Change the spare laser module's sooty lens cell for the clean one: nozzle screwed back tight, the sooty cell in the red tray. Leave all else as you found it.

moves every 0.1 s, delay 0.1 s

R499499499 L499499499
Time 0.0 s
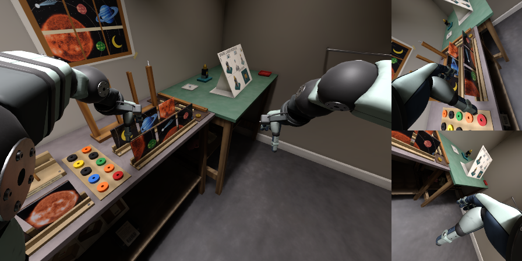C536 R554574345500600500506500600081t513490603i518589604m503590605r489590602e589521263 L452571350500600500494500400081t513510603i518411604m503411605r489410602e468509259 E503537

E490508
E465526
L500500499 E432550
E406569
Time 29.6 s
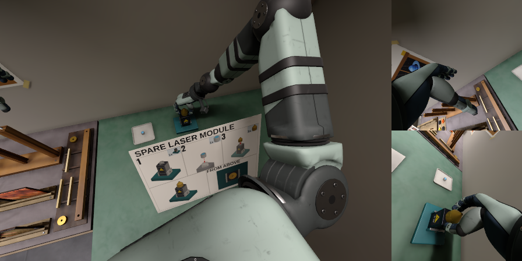C560 R486641358500600499408500539035t513515604i520563605m505563605r492534550e534532328 L396563313500600500548499412081t513510603i518411604m503411605r489410602e453500239 E471560

R500499499501551499500r500500504
R500499499501547499500
R499499500501545499500
R499500500501546499500
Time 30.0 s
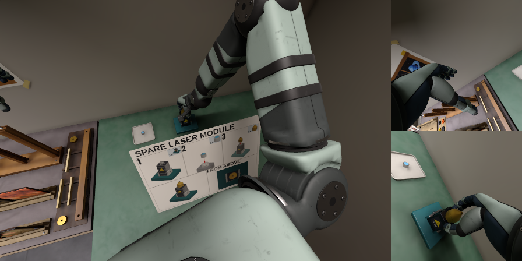C560 R487641358500600500458500591036t513515604i520563605m506563605r492534555e519529321 L396563313500600500548499412081t513510603i518411604m503411605r489410602e453500239 E471560

R499499500501548499500
R500500500501552499500
R500500499501555499500
R499500499500557499500
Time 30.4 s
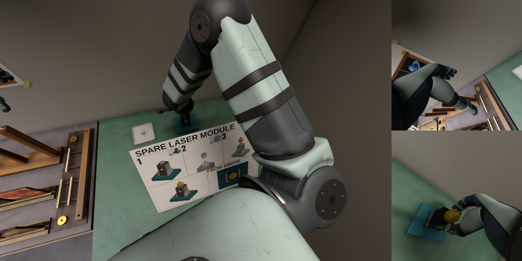C560 R487641359500600501529500596036t513515604i520563605m506563605r492534555e503534316 L396563313500600500548500412081t513510603i518411604m503411605r489410602e454500239 E471560

R499500499500558500500
R500500498500557500500
R500500498500552499500
R500500498500533499500
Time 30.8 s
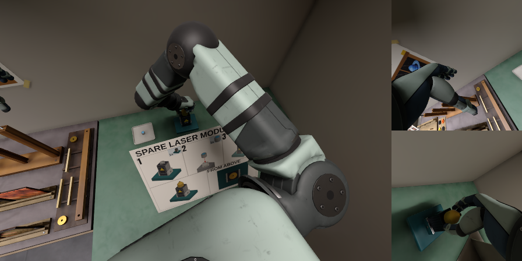C560 R487641358500600500591500542036t513515604i520563605m506563605r492534555e495548316 L396563313500600500548500412081t513510603i518411604m503411605r489410602e454500239 E471560

R500500498500511500500
hold
hold
R501500499500500500500t500502500i500499500m500498500
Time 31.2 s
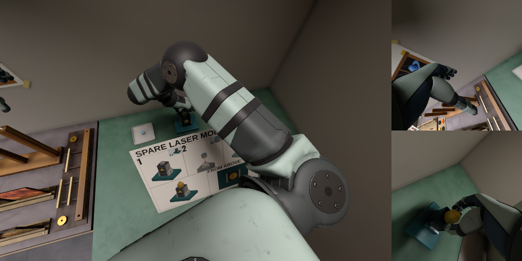C560 R486641358500600500597500524036t513515604i520563605m506563605r492534555e494550316 L396563313500600500548500412081t513510603i518411604m503411605r489410602e454500239 E471560

Rt500505500i500495500m500495500
hold
Rt500504500i500495500m500495500
R501499499t500501500i500499500m500499500
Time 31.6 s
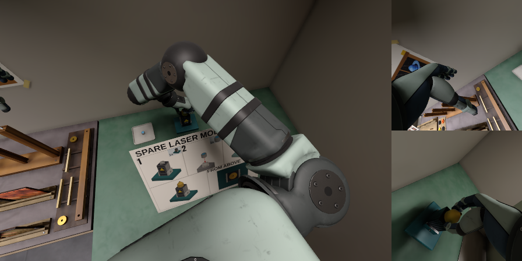C560 R486641358500600500597499523028t513519604i520559605m506559605r492534555e494550316 L396563313500600500548499412081t513510603i518411604m503411605r489410602e454500239 E471560

Rt500506499i500497499m500497499
Rt501514497i499494499m499494498r500500498
Rt501519495i499491498m499491497
R501499499500496500500r500500497
R502499499500476500500t501519494i499489497m500491497
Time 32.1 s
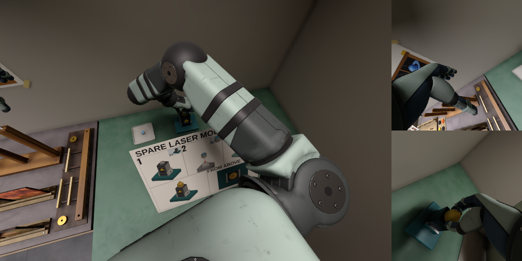C560 R486641358500600500597499524023t513522604i520558605m505556605r492534553e494550316 L396563313500600500548499412081t513510603i518411604m503411605r489410602e454500239 E471560

R502499500500455501500r500500498
R502499499500444501500r500500498
R501499499500442501500r500500498
R501499499499442501500
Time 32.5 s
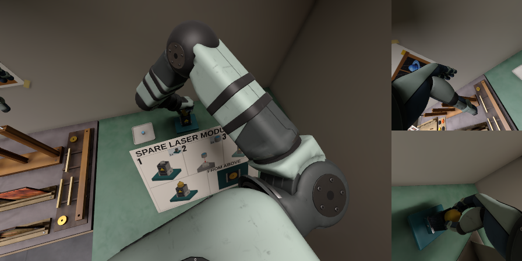C560 R486641359500600501562499579022t513522604i520557605m505556605r492534551e501537316 L396563313500600500548500412081t513510603i518411604m503411605r489410602e454500239 E471560

R501499499499443501500t501518494r500500498
R500499499500448501500t500516495i499491497m500492497r500501498
R500499498500451501500t500515496i499491498
R500499498499453501500t500514496m500493497r500501499
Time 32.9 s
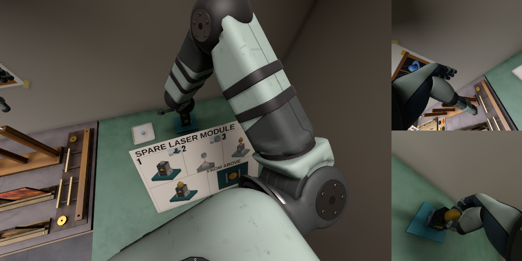C560 R486641358500600501486499599022t513522604i520558605m505557605r492534549e515529320 L396563313500600500548499412081t513510603i518411604m503411605r489410602e454500239 E471560

R500499498499454501500t501515496m500492497r500501499
R500499498499453501500
R499499498499449501500t501514496r500501499
R499499498500444501500
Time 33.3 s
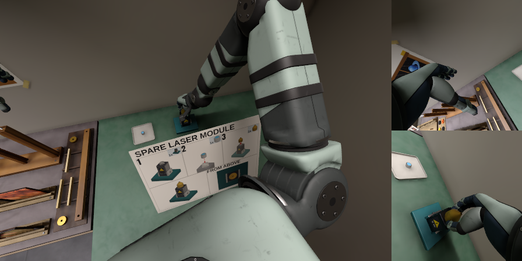C560 R486641358500600500426500567023t512522604i520558605m505557605r492536547e532530326 L396563313500600500548499412081t513510603i518411604m503411605r489410602e453500239 E471560

R499499499500442501500t502513497i499492498
R499499499500441501500m500493498
R499499498500441501500t502512497i499493498
R500499498500442501500m501495499
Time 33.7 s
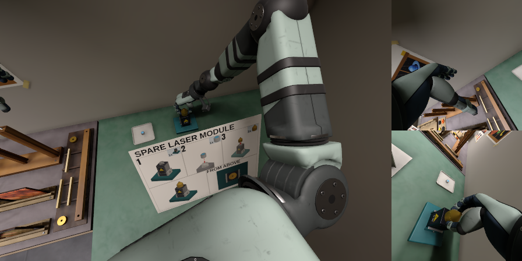C560 R486641359500600500401500488023t513521604i520557605m505556605r492536547e533540332 L396563313500600500548500412081t513510603i518411604m503411605r489410602e453500239 E471560

R500499498500442500500t501511497i499495499m501496499
R501499499500447500500
R501499499499467500500t501510498m500496499
R501499498499488500500
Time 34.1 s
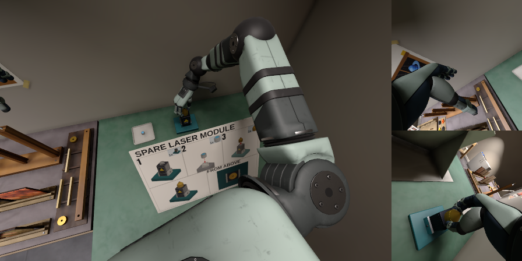C560 R486641359500600500439500420023t513521604i520557606m506557605r492536547e527553335 L396563313500600500548499412081t513510603i518411604m503411605r489410602e454500239 E471560

R501499498500498500500m500495498
hold
R501499498500501499500t500507499i499495499m500497499
R501499498500506499500t500502500i500499500m500499500
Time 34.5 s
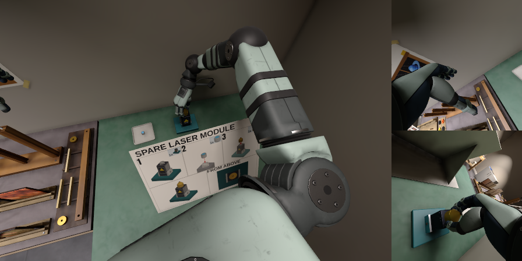C560 R486641359500600499443499418024t513521604i520557606m505556605r492536547e527553335 L396563313500600500548499412081t513510603i518411604m503411605r489410602e454500239 E471560

R501499498500513500500t501500500i500501500m500501500
R501499498500530500500t501500500
R501499498500547499500t501499500i500501500m500501500
R500499498501555499500i500501500m500501500e519468492
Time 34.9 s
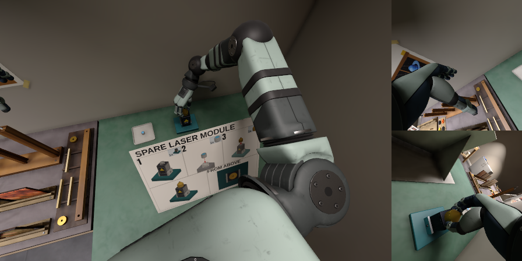C560 R486641359500600499420499440027t513519605i520559606m505558606r492536547e531545333 L396563313500600499548499412081t513510603i518411604m503411605r489410602e454500239 E471560

R500499498501556499500t500497500i500503500m500503500
R500499498501556500500t500495500i500505500m500506500r500499502
R500499499501556500500m500505500r500498505
R500499499501555499500t500498500r500498506
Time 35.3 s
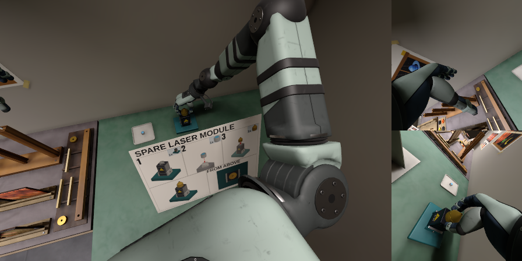C560 R486641359500600499402500520034t513516605i520562606m505563606r492535548e536534329 L396563313500600500548499412081t513510603i518411604m503411605r489410602e453500239 E471560

R500499499501553499500r500499505
R499499499501550499500t499500500r500500504
R499499499501547499500m500499500
R499499500501546500500
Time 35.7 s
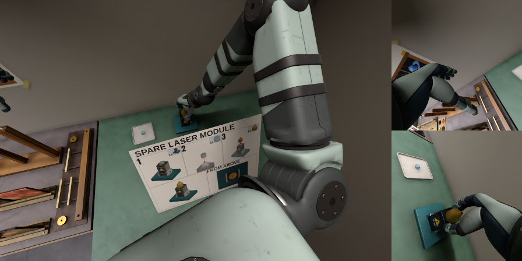C560 R486641358500600499443500582037t513515605i520564606m505564606r492534554e523529323 L396563313500600500548499412081t513510603i518411604m503411605r489410602e453500239 E471560

R499499499501546500500
R499500499501547499500
R500500500500551499500
R500500500500555499500
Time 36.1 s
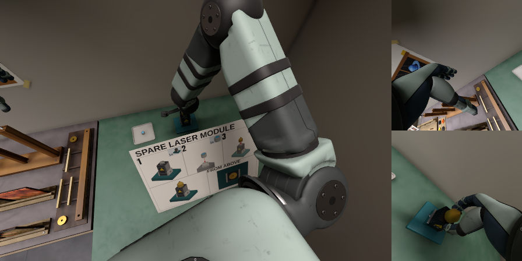C560 R486641358499600500509500600037t512515605i520564606m505563606r492534555e507532317 L396563313500600500548499412081t513510603i518411604m503411605r489410602e454500239 E471560

R500500499500557499500
R499500498500557499500
R499500499500557499500
R500500498500553499500
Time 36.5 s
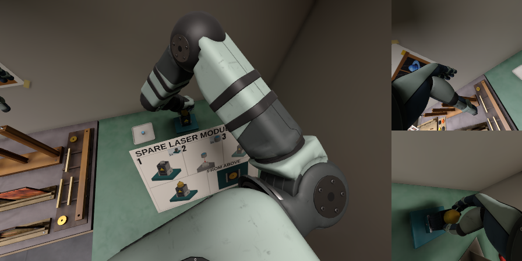C560 R486641359500600500580500560037t512515605i520564606m505563606r492534555e497544316 L396563313500600500548500412081t513510603i518411604m503411605r489410602e454500239 E471560

R500500498500534499500
hold
hold
hold
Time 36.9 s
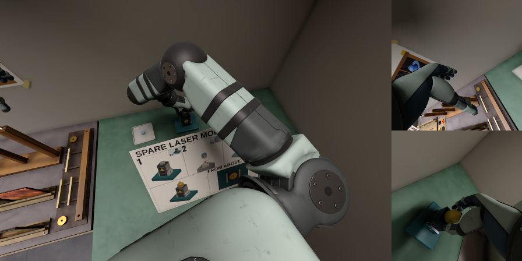C560 R486641358501600500597499523037t512515605i520564606m505563606r492534555e494550316 L396563313500600500548499412081t513510603i518411604m503411605r489410602e454500239 E471560

Rt500505500i500495500m500496500
Rt500506500i500494500m500494500
Rt500506500i500494500
Rt500503499i500498499m500498499
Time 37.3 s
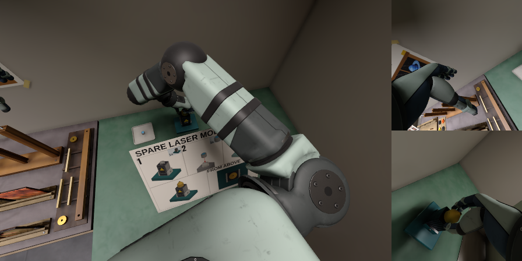C560 R486641358501600500597499524028t512519605i520559606m505559606r492534555e494550316 L396563313500600500548499412081t513510603i518411604m503411605r489410602e454500239 E471560

Rt501509498i499495499m500496499r500500499
Rt501516495i499491497m500493497r500500497
Rt502520494i498489497m500491497
Rt502518494
R502499499500488501500t502518494i499489497r500500498
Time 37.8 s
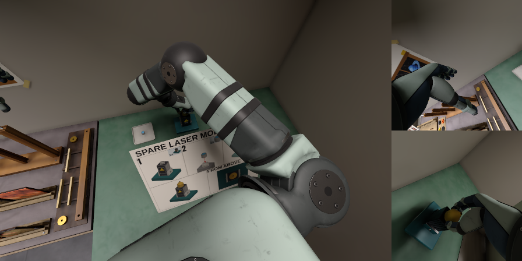C560 R486641358501600500597499524023t513522604i520558605m506556605r492534553e494550316 L396563313500600500548499412081t513510603i518411604m503411605r489410602e454500239 E471560

R502499500500465501500m499492497r500500498
R502499500500448501500r500500498
R501499499500443501500r500500498
R501499500500442501500
